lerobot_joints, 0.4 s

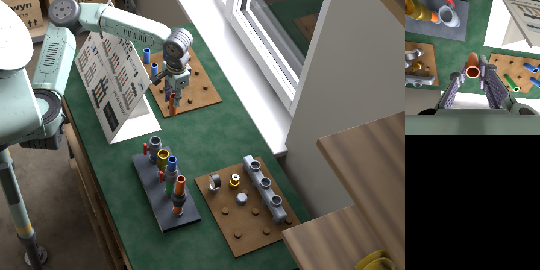R joints -65 111 77 111 66 94 123, 654 38 959, -1 0 -100, -13 99 0, 24. Torso joints 611. Base. Camera 121 -1113 2431, 30 53 -79, 91 -40 8
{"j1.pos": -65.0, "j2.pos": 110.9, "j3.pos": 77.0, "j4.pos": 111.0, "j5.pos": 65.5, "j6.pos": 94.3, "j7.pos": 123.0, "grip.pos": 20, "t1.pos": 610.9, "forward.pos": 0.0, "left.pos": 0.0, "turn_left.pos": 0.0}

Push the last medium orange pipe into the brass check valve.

{"j1.pos": -58.3, "j2.pos": 111.7, "j3.pos": 69.7, "j4.pos": 118.2, "j5.pos": 61.1, "j6.pos": 96.2, "j7.pos": 113.3, "grip.pos": 0, "t1.pos": 610.5, "forward.pos": -0.2, "left.pos": 0.2, "turn_left.pos": 0.0}
